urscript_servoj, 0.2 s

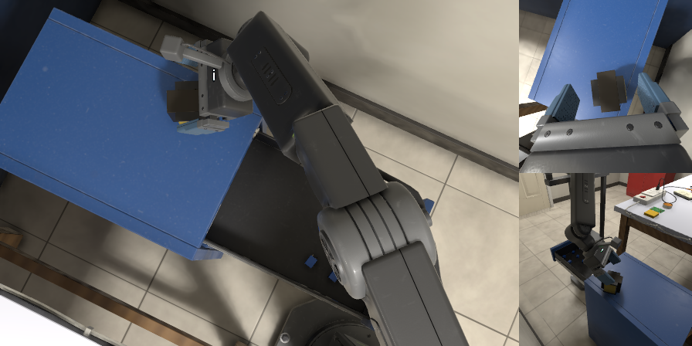R joints 42 82 49 59 50 70, 508 -332 720, 62 32 -72, 46 -89 0, 94. Camera 312 -166 1523, 7 -13 -99, -90 -43 -1
servoj([0.7362, 1.4240, 0.8511, 1.0321, 0.8669, 1.2183])
rq_move(0)

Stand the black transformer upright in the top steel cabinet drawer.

servoj([0.7379, 1.4230, 0.8536, 1.0326, 0.8673, 1.2158])
